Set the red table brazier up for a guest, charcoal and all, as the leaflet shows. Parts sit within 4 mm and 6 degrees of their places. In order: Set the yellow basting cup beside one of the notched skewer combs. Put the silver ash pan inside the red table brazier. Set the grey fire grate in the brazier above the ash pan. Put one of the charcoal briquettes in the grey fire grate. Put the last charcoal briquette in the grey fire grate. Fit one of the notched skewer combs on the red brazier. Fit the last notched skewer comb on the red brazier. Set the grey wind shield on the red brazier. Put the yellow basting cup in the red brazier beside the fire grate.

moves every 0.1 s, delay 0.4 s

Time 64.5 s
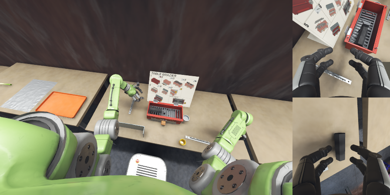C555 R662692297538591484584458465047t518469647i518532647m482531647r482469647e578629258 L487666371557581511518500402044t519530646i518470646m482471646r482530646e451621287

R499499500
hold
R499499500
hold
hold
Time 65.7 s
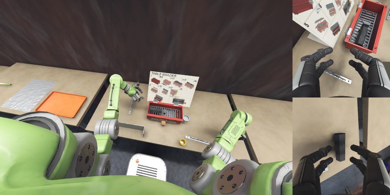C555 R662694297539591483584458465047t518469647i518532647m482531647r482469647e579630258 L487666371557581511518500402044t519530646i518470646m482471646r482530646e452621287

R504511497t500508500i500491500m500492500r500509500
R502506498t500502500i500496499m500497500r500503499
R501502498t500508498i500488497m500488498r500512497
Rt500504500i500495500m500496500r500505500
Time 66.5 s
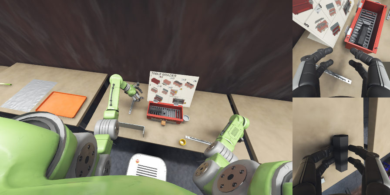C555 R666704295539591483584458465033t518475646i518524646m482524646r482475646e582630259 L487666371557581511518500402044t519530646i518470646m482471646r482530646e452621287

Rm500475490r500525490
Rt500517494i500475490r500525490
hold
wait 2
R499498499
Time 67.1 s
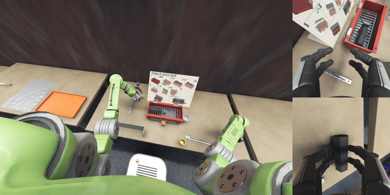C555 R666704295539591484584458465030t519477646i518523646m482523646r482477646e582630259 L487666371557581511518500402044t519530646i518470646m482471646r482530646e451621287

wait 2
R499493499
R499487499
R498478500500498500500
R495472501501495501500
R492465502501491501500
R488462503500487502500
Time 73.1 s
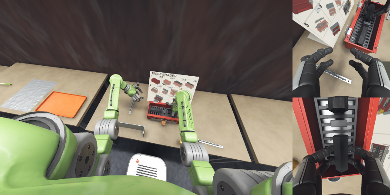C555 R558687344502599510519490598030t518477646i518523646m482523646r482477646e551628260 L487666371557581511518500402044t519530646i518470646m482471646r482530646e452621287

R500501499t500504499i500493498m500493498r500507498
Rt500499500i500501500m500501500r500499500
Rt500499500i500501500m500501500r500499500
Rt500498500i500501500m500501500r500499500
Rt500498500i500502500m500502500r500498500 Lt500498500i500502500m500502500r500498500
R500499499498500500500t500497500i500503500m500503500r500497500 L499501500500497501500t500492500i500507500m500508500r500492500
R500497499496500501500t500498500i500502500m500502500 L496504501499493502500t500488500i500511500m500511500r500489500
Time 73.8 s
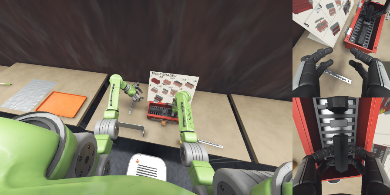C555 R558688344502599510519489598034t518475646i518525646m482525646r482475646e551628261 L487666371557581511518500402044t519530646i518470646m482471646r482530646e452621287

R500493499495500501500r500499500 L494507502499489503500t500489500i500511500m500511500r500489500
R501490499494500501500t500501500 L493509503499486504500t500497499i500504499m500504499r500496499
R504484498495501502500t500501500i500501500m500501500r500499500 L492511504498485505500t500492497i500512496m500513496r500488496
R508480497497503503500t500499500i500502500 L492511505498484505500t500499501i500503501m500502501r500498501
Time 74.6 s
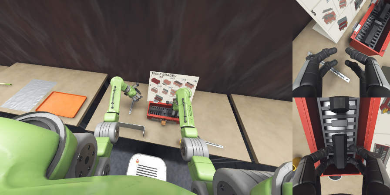C555 R559683343499600501520499598040t518472646i518528646m482528646r482472646e553624266 L483671374548585520540499408013t519514645i518486644m482487644r482514644e453623283

R542492490504516510500 L492511506497483505500
R542492490504516509500 L491512506496483505500
R541492490505516508500 L490512506496483504500
R540492490506516508500 L490512505496483504500
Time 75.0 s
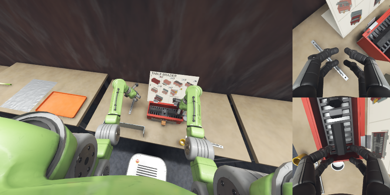C555 R570677341490599504535500594043t518470647i518529646m482530646r482471646e558621263 L479676377536589527561499421015t519515646i518485646m482485646r482515646e454624282

R541491490506516508500e516500494 L491511505496483503500
R542491490506516508500e517500496 L491511505495483503500
R541492490507516507500e517500495 L491511505495483503500
R540492490507516507500e515500494 L491511506495483503500e502497508
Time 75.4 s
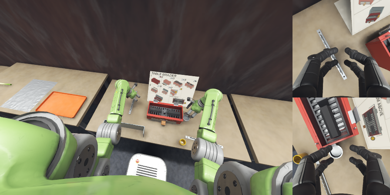C555 R587674337479597515556500583043t518470647i518529646m482530646r482471646e564620260 L475681379523593529579499439016t519516646i518484646m482484647r482516646e454624284

R540492490508516506500 L491511505496484502500e502495514
R541491490509516506500e508499496 L491510505496485502500e502495515
R539492489508515505500 L492507504496488501500
R536493490507514504500 L495505503497491501500
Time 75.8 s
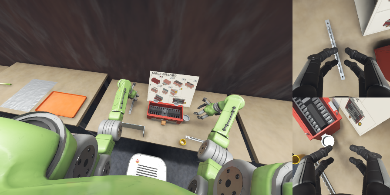C555 R604670334473592529574500567043t518470647i518529646m482530646r482471646e571620257 L471686382512596527592499460016t519516646i518484646m482484647r482516646e456622289

R528494493506512503500 L497502501
R520496494505509502500
R510497496503505501500
hold
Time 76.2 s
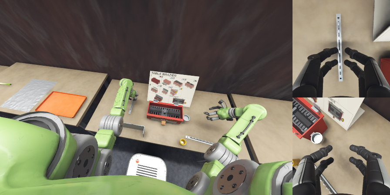C555 R621666330474585546587500549043t518470647i518529646m482530646r482471646e577619254 L467690384505597522598499479016t519516646i518484646m482484647r482516646e456620294

R499499499 L499500499
hold
hold
hold
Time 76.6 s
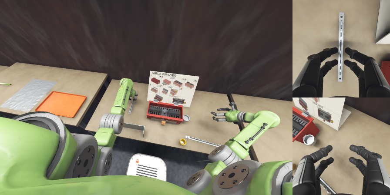C555 R629665329477581553592500539043t518470647i518529646m482530646r482471646e579619253 L467690384504598522598500481016t519516646i518484646m482484647r482516646e456620294

L499499499
R498499499
hold
hold
hold
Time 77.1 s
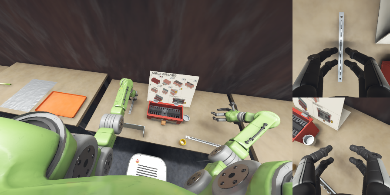C555 R629665329477581553592500539043t518470647i518529646m482530646r482471646e579619253 L467690384504597522598500481016t519516646i518484646m482484647r482516646e456620294

Re501495501 L499505500e500495503
L499511501e500497505
L499517501
L499520501
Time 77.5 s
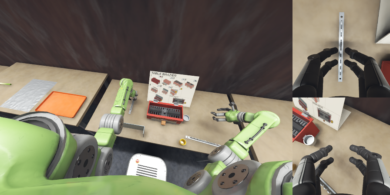C555 R629665329477581553592500539043t518470647i518529646m482530646r482471646e579619253 L467690384504597522598500481016t519516646i518484646m482484647r482516646e456620294

L499518502
L499516502t500498500i500502500m500503500r500498500
L500512500t500496500i500504500m500505500r500496500
L500508499t500496500i500504500m500505500r500495500
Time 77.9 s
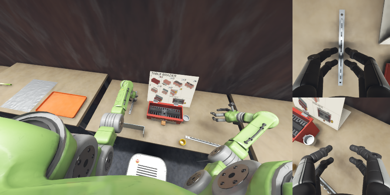C555 R629666329477581553592500539043t518470647i518529646m482530646r482471646e578619253 L467698385504598522598500481016t519516646i518484646m482484647r482516646e456621296

Lt500496500i500504500m500505500r500495500
L499501499t500496500i500504500m500505500r500495500
Lt500496500i500504500m500505500r500495500
Lt500496500i500505500m500501500r500495500
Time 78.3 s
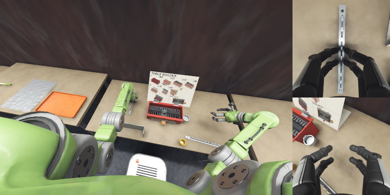C555 R629666329477581553592500539043t518470647i518529646m482530646r482471646e578619253 L467704386504598522598500481010t519512646i518487646m482488647r482513646e457622298

Lt500501500i500505500m500500499r500500499
Lt500494497i500508496m500511495r500490495
Lt500481489i500527483m500531482r500472483
Lt500469480i500540468m500543468r500457468
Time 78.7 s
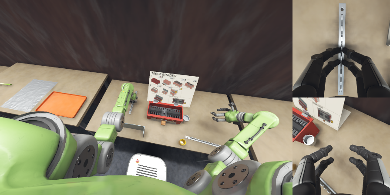C555 R629666329477581553592500539043t518470647i518529646m482530646r482471646e578619253 L467704386504597522598500481002t519509647i518491647m482490648r482509647e456622298

L499498500t500466476i500544463m500545463r500454462
L499493500
L499487499t499468477
L500478499500501499500
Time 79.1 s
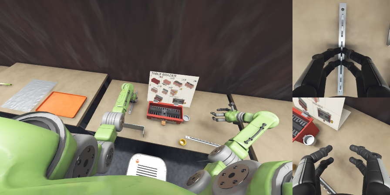C555 R629666329477581553592500539043t518470647i518529646m482530646r482471646e579619253 L467704386504598522598500481000t519507646i518493645m482493646r482507646e457622298

L500470498500504500500
L499460499500509500500
L499454499500512500500
L499450500500515501500
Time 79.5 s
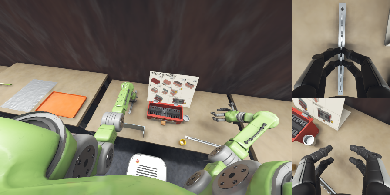C555 R629666329477581553592500539043t518470647i518529646m482530646r482471646e578619253 L467699386505597522598500481000t518506645i518493645m482494645r482506645e456621297

L500449499500516501500
L500448499500517500500
L501449499500518500500
Re501499501 L508457497500518501500e501487506
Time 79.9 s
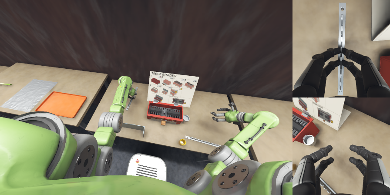C555 R629666329477581553592500539043t518470647i518529646m482530646r482471646e579619253 L467684386507597522595500468000t518506645i518493645m482494645r482506645e456618295

L517467494500518501500
L529481491500519500500
L538491489499519500500
L542499487499518500500
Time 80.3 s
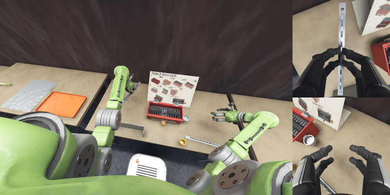C555 R629666329477581553592500539043t518470647i518529646m482530646r482471646e579619253 L469661385511597520582502443000t518506645i518493645m482494645r482506645e455610296

L543500487500518499500
L544502485500518499500
L545502485500518499500
L545501486500519500500
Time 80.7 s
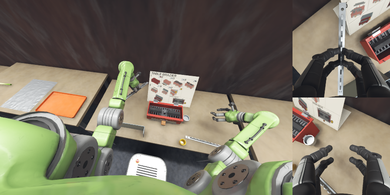C555 R629666329477581553592500539043t518470647i518529646m482530646r482471646e578619253 L483657381515598516564502423000t518506645i518493645m482494645r482506645e460608296

L545501486499519500500
L545502486499519499500
L545502486500518499500
L544501486500518499500
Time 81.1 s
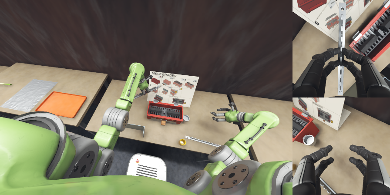C555 R629666329477581553592500539043t518470647i518529646m482530646r482471646e578619253 L502658375519597511541502409000t518506645i518493645m482494645r482506645e466608295

L543501486500518500500
L541504487500518500500
L539507488500517499500
L531515490499515499500
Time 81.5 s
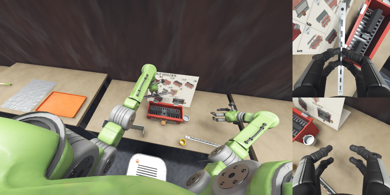C555 R629666329477581553592500539043t518470647i518529646m482530646r482471646e578619253 L522659369521598505516501401000t518506645i518493645m482494645r482506645e474606297

L522522493499512499500t501468477i500544462m500544464r500456463
L512525495500509499500
L505521497500505500500
L500512498500502500500
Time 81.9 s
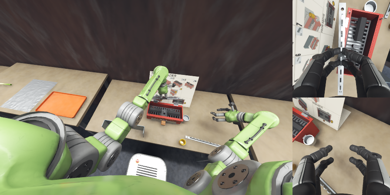C555 R628666329477581553592500539043t518470647i518529646m482530646r482471646e578619253 L538663364522598499491501400000t518506645i518493645m482494645r482506645e482605300

hold
hold
hold
L499499499
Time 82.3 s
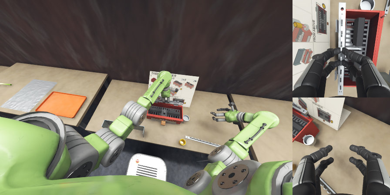C555 R628666328477581553592500539043t518470647i518529646m482530646r482471646e578619253 L542672363521598496482500402000t519506645i518493645m482494645r482506645e485607301

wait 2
L499500499501501500500
L499501498
L500503497501501500500
L500504498501501499500
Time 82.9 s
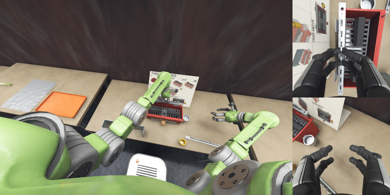C555 R628666329477581553592500539043t518470647i518529646m482530646r482471646e578619253 L542672363522598496482500402000t519506645i518493645m482494645r482506645e485607301

L499506498
L498507499
L498507499
L499507499
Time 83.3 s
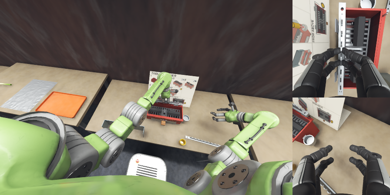C555 R628666329477581553592500539043t518470647i518529646m482530646r482471646e578619253 L542673363521598497481501402000t519506645i518493645m482494645r482506645e485608301

L499505499
L499503499
hold
hold
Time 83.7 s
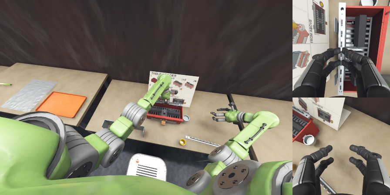C555 R628666329477581553592500539043t518470647i518529646m482530646r482471646e578619253 L542676363522597497481501402000t519506645i518493645m482494645r482506645e484610301

hold
hold
L498499499500500500500
hold
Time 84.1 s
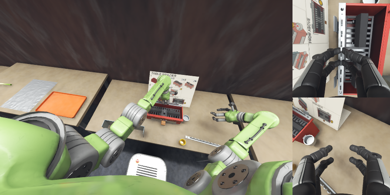C555 R628666329477581553592500539043t518470647i518529646m482530646r482471646e578619253 L542678363522598497481501402000t519506645i518493645m482494645r482506645e485610301

L498499499
hold
Lt499468477i500544461m500544465r500456464
hold
L499500499t500482490i500527484m500525486r500474485
L499501499t501500500i500501500m500501500r500499500
Lt501501500i500499500m500499500r500501500
Lt500501500i500499500m500499500r500501500
Lt500501499i500499499m500499499r500501499
Lt500502500i500498500m500498500r500502500
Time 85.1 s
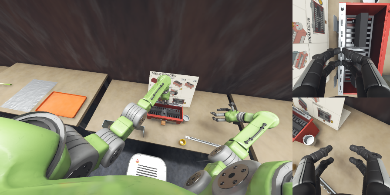C555 R628666329477581553592500539043t518470647i518529646m482530646r482471646e578619253 L542678363522598497481502402000t519507645i518493646m482493646r482507646e485610301

R498501497500498500500t500506500i500495501m500495501r500505501 L497498499t500504500i500497500m500496500r500504500
R496503492498495499500t500512500i500490501m500490501r500510501 L496493499t500503500
R493508485496491498500t500512499i500489500m500489500r500511500e501498501 L492486501500498499500t500501500m500497500r500503500e495502499
R491512478495487497500t500506500i500494500m500494500r500506500e500501499 L484480503500495498500t500501500i500498500m500497500r500502500
R490514474494484496500t500503500i500495500m500494500r500505500 L473477506500490497500t499502501m500498501r500502501
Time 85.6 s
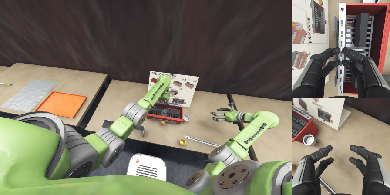C555 R628666328476581553591500540041t518472647i518529646m482529646r482471646e578619253 L542678363522598497481501402006t519511646i518489646m482490646r482510645e484610301

R489515473494483495500t500504499i500493498m500493498r500507498 L464477510499486496500i500498501
R488516473494482495500t500501500i500498500m500498500r500502500 L458479512499484495500
R488517473494482494500i500499500m500499500r500501500 L454480513500483494500t500501500r500501500
R488517473494482494500m500501501 L453480513500482494500
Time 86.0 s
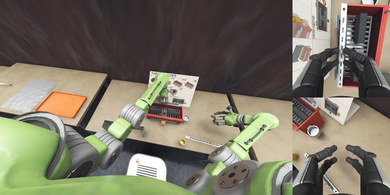C555 R626670322472585545585500553021t518483647i518519647m482520647r482481647e578619252 L537672364524597498486502401010t519513646i518487646m482486646r482513646e482611300

R488517472494482494500 L454481513500482494500
R488517472495482494500 L454480513501482494500
R488517473495483493500e493504496 L454480513502481495500m500499500e480503493
R488516474496483493500 L453479514502481495500
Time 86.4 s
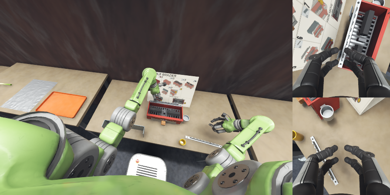C555 R621679309470591528566499575016t518484647i518516646m482516647r482484646e575622250 L518662371532595505513501401013t518515646i518485647m482486647r482515646e469611296

R488515474497483492500 L453480513502482495500
R489514476497485493500 L453481513502482495500
R492511482498489495500 L454481513503482495500
R495507489499493497500 L455480513504482495500
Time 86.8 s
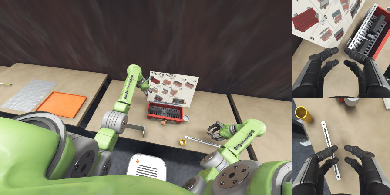C555 R616686297473595514545500589016t518484647i518516646m482516647r482484646e569624247 L499654377537591517539501408014t519515646i518485647m482485647r482515646e460612293

L456480513504482496500
R500500498 L455480513504481496500
Re502507502 L454480513504481496500
L454479513505481497500
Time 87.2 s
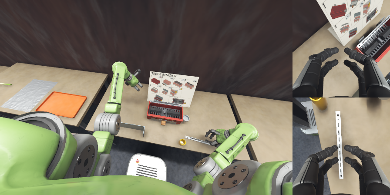C555 R613691290478597507529499596016t518484647i518516646m482516647r482484646e563628243 L481646384538587530562500421014t519515646i518485647m482485647r482515646e454611290

L456480513505482497500
L456480513505482497500
L455480513505481498500
L455480513506481498500
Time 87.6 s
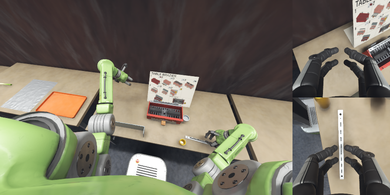C555 R613692289479597507528499596016t518484647i518516646m482516647r482484646e562628243 L464638389534584543579500438014t519515646i518485647m482485647r482515646e449610289

Re500499500 L457480512506482498500e490500505
L458481512506482499500
L458481513506482500500
L463483511505484500500
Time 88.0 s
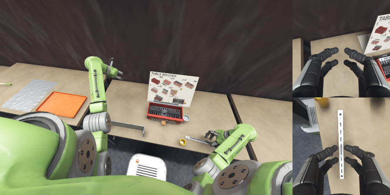C555 R613692289479597507529499596016t518484647i518516646m482516647r482484646e562629243 L442629397522578558593500464014t519515646i518485647m482485647r482515646e444608290

L471486508504488500500
L482491504503492500500
L492496501
hold
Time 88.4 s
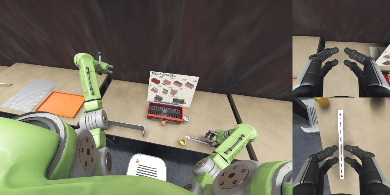C555 R613691289479597507529499596016t518484647i518516646m482516647r482484646e562628242 L425621403508573568599500488014t519515646i518485647m482485647r482515646e440607293

hold
hold
hold
hold
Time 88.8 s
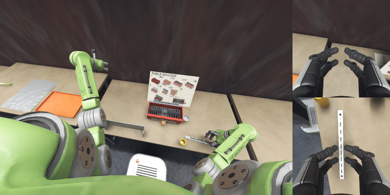C555 R613691289479597507529499596016t518484647i518516646m482516647r482484646e562628242 L420619404503572570600500495014t519515646i518485647m482485647r482515646e439606293

Re502506501 L502499499
R501500499
hold
hold
hold
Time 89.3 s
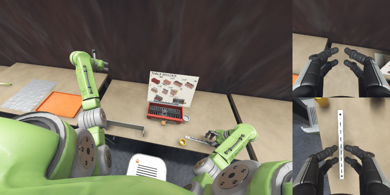C555 R613691289479597507529499596016t518484647i518516646m482516647r482484646e562628242 L420619404503572570600500495014t519515646i518485647m482485647r482515646e439606293

R498505499
R497511499499500500500
R497516500
R497519500
R497519500
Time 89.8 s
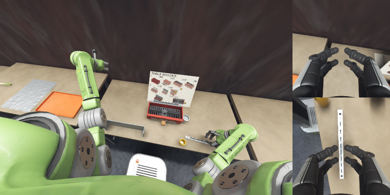C555 R614692289479597507529499596016t518484647i518516646m482516647r482484646e562629243 L421619404503572570600500495014t519515646i518485647m482485647r482515646e439606293

R498517499t500503500i500498500m500497500r500502500
R499512500t500505500i500495500m500494500r500505500
R499508499t500505500
R499504499t500505500i500495500m500494500r500505500
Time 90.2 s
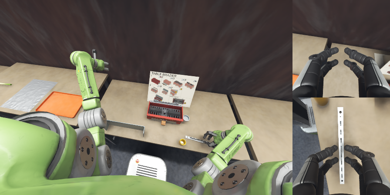C555 R612699289478597506529501596016t518484647i518516646m482516647r482484646e562632243 L421619404503572570600500495014t519515646i518485647m482485647r482515646e439606293

Rt500505500i500495500m500494500r500505500
Rt500505500i500495500m500494500r500505500
Rt500501500i500495500m500499499r500505500
Rt500508496i500489495m500488494r500511495
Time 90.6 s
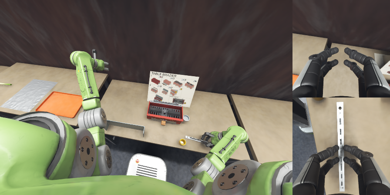C555 R612704290478597506528500596007t518489647i518512646m482511647r482488647e562633243 L421619404503572570600500495014t519515646i518485647m482485647r482515646e439606293

Rt500521487i500471481m500469480r500529481
Rt500532477i500457465m500456464r500542465
Rt500534475i500455461m500454460r500544462
R500498499t500533476m500454461r500543463
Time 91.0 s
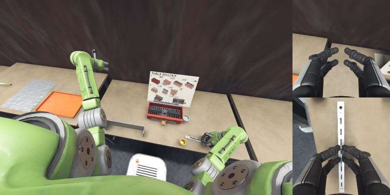C555 R612704290479598506529500596001t519492647i518509647m482509647r482492647e562633243 L421619404503572570600500495014t519515646i518485647m482485647r482515646e440606293

R500494499t500532477r500543464
R500487500
R502478501499500501500
R504470503
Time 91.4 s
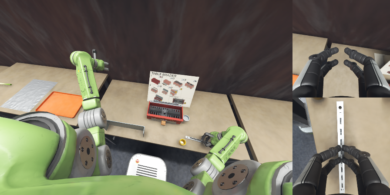C555 R612704289479597506529500596000t519494645i518507646m482507646r482494645e562633242 L421619404503572570600500495014t519515646i518485647m482485647r482515646e439606293

R507462506497499502500
R510456509495498502500e519481516
R514451512494497503500
R514450514494497503500
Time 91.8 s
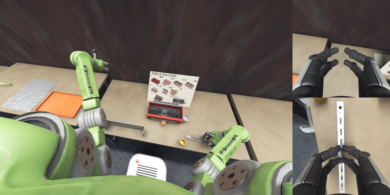C555 R612697290478597505529501596000t519494645i518507646m482507646r482494645e563630243 L421619404503572570600500495014t519515646i518485647m482485647r482515646e439606293

R507455515495497503500 L500500498
R497462516496498503500
R481474517
R468483519501499501500
